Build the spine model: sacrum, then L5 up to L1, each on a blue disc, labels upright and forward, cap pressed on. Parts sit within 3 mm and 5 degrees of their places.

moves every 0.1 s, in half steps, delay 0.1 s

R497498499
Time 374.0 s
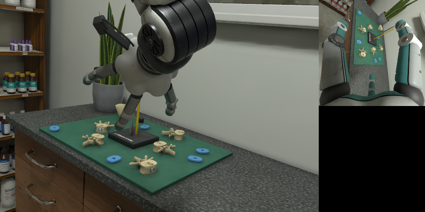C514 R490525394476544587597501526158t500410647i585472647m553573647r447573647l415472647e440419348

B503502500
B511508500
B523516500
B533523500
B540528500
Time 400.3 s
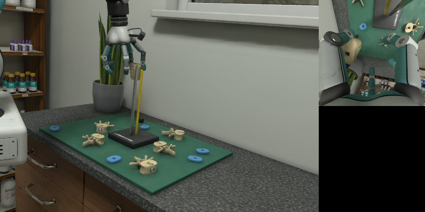C514 R471532518514598510401514501104t500426647i551483646m532543647r469543647l427479647e420442425

R508418424498486501500
R509426418498486501500
R511436413498486501500
R509454409500486500500
R508472412500486500500
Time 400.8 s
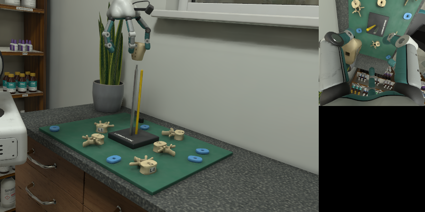C514 R473513497512599512402513487104t500427647i551483646m532543647r469543647l426479647e413436406

R507490427498488501500
R508504446497492499500
R506510468499496498500
R502510483500498500500
hold
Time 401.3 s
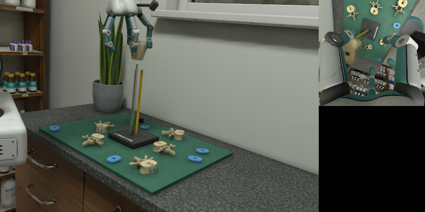C514 R475512482511599513403513479104t500427647i551483646m532543647r469543647l426479647e406435395

hold
hold
hold
R501502497
R502506499499502498500
R500506500
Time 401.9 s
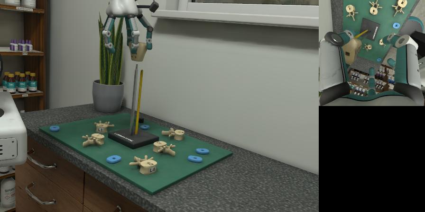C514 R475514482511599512403513479104t500427647i551483646m532543647r469543647l426479647e407435395

R499506498499502498500
hold
R501500497
hold
hold
R498500496
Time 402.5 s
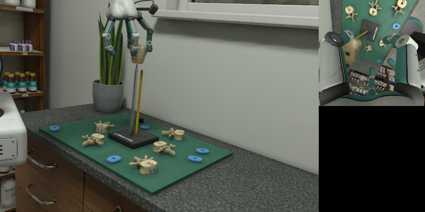C514 R476515482512599511403514480104t500427647i551483646m532543647r469543647l426479647e407435396

R498504496500502500500
R499508498
R501512497
R500520496500500500500
R500526496
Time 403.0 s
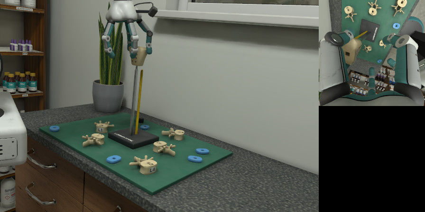C514 R475517482512599511403514481104t500427647i551483646m532543647r469543647l426479647e407435396

R499534498
R499538498500502500500
R499540498
R498542496
R500542496
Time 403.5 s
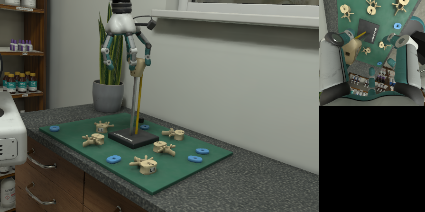C514 R475527482512599510403513482103t500427647i551483646m532543647r469543647l426479647e409435398

R501542497
R499540498502502499500
R498542496
R499540498
R501542497501502497500
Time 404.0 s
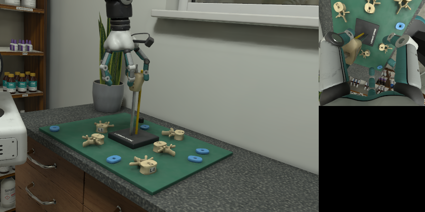C514 R475540482512599510402513483103t500427647i551483646m532543647r469543647l426479647e412436402

R500542496
R498544496504500498500t499503500
R501548497
R501552497
R501556497
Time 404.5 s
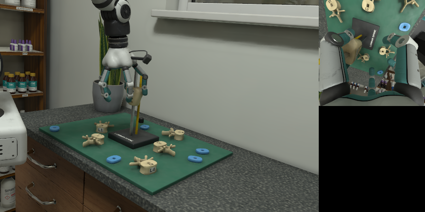C514 R475552482513598512403515483103t500427647i551483646m532543647r469543647l426479647e415436406

R498558496
R498560496
R501558497
R501554497
R498548496
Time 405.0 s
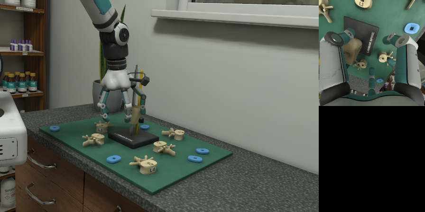C514 R475568482513598512403515483103t500427647i551483646m532543647r469543647l426479647e421439414

R498538496
R500524496
R501512497
R499506498
hold
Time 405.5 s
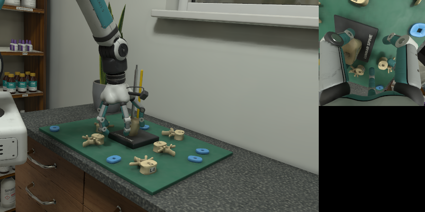C514 R475578482513598512403515483103t500427647i551483646m532543647r469543647l426479647e425441420

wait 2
Rt499502500l505498501
Rt500501500l502499500
Rt500499500l499500500
Ri501500500m501501500r499501500
Rt500499500i502499500l499499500
Rt500499500m501502500r499502500
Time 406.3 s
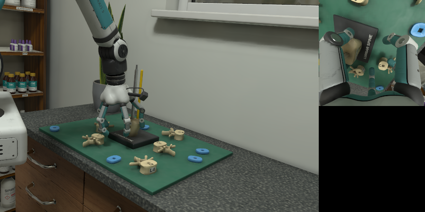C514 R475578482513598512403515484104t500426647i551483646m532543647r469543647l424480647e425441420

Rt500497500i504499500m502503500r498503500l497498500
Rt500495499i508497500m505507500r495507500l493495500
Rt500494499i514496500m509512500r491512500l491494500
Rt500493500i519494500m512516500r488516500l494495500
Rt500494500i518494500m511515500r488516500
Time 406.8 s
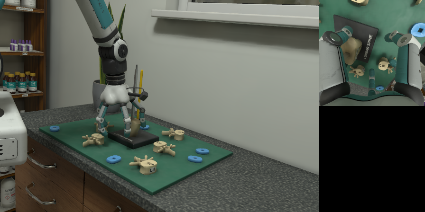C514 R475578482513598512403515484120t500421646i560480647m537551647r464550647l417475647e425441420

Rt500494501i515495500m509513500r490514500
Ri512496500m508511500r492511500
Rt500496500i508498500
hold
Ri501500500r500501500
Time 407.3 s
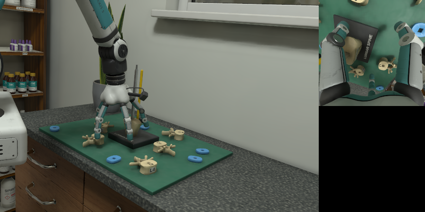C514 R475578482513598512403515483158t500412647i584473647m552572647r448571647l414473647e425441420

hold
Rt500501500
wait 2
Ri502499499l498499499
Rt500499500i509497496l491497496
Ri516495492l482494490
Ri523493486r499501500l482494489
Ri516495489l487496491
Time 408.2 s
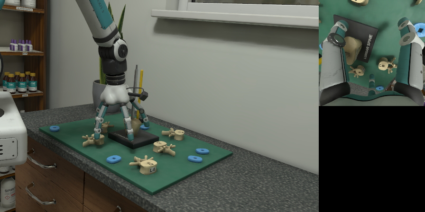C514 R475578482513598512403515483158t500410647i597469641m553572647r448572647l402468641e425441420

Ri511496491l488496490
Ri506498494
hold
hold
R497496495
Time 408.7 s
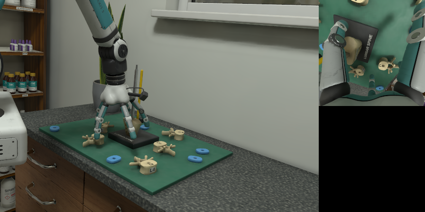C514 R475578482513598512403515483158t500410647i612464630m553572647r447573647l388464630e425441420

R495492491
R489486483
R482480478t500502500m499499500r501498500
R474476473t500505500m497496500r503495500
R473476469t500508500m495494500r505493500
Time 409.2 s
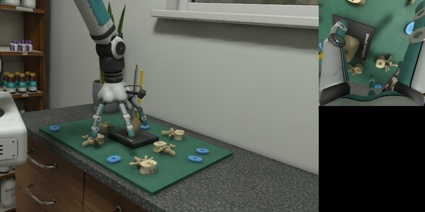C514 R472575479513598512403515484158t500412647i612464629m552571647r448572647l388464629e421439414

R473482469498502501500t500510500m495492499r506492499
R475488470498504501500t500510500m494492499r506492499
R480492474499506503500t500508500m494492500r506492500
R484494479501506502500t500506500m494492500r506492500
R487496480499508503500t500505500m494491500r506491500
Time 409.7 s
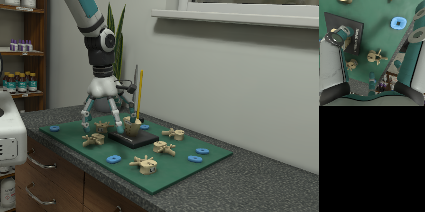C514 R466571472513599511402514486133t500425647i613464629m544560647r456560647l388464629e416437408

R488496481500512504500t500506500m494491500r507491500
R490498480500512504500t500507500m493491500r507491500
R491498478499512503500t500508500m493491500r507491500
R493500479499512503500t500508500m493491500r507491500
R493500479500512504500t500508500m493491500r507491500
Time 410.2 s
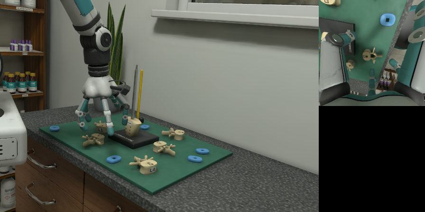C514 R463571467511599510401512496104t500436647i613464629m534547647r466547647l388464629e414436405

R495500478500512504500t500508500m493491499r507491499
R498500479499512503500t500508499m493490494r507490494
R501502479499512503500t500509500m493490491r507490491
R501504479499512503500t500510500m494491489r506491489
R502504478499512503500t500511496m498496494r502496494
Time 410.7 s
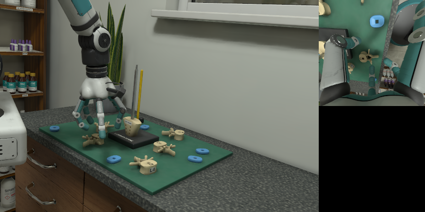C514 R462572462509599508401509507070t500449646i613464629m523532641r477532641l388464629e412436402

R503504480499512503500t500511493m498497495r502497495
R506504481499512503500t500510489m498497497r502497497
R506504481499514503500t500510490
R508506480499514503500t500506497i500500501l500500501
R509506482499512503500t500507498i498500502m495494496r505494496l503501503
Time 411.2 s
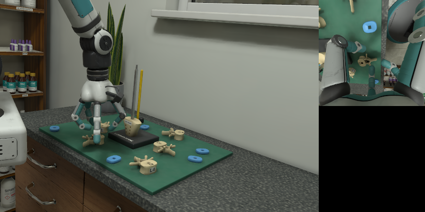C514 R463573457507600506402506519048t500466636i613464629m519525633r482525633l388464629e413436402

R510506484499512503500t500498500i500500501m499500500r501500500l500499500
R510506484499512503500t500500498l499500499
R511508483499512503500t500501498i499500501m499499500r501499500l501500500
R512508485499512503500t500500499i501500500m501501501r499501501l499500499
R511510487499512503500m500499500r499500500l499500499
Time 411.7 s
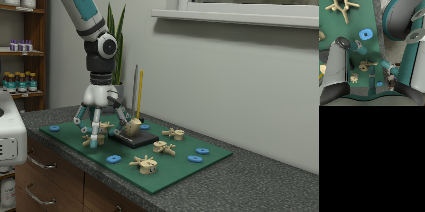C514 R466576453505600504405503532041t500470633i612464630m516523632r484523632l389464630e416436404

R511510487499512503500t500500499m501501501r498502501
R513508486498512501500m501501500
R514510488498512501500t500501500
R513510491499512503500
R513510491499512503500
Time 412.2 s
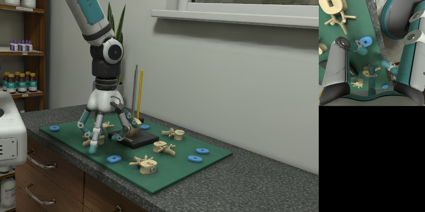C514 R469578450503600503409502541044t500470632i612464630m517524632r482524633l387464629e419437406

R513512491499512503500
R514512493498512501500
R515512494498512501500
R513512495499512503500
R512514496499512503500
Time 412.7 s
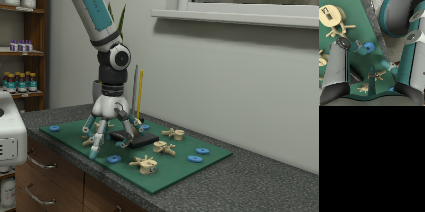C514 R473582449502600501414501552044t500470633i612464630m517524632r482524633l387464629e424438409

R512516498498508501500
R511516499498506501500
R506516499
R504514498
R501510497
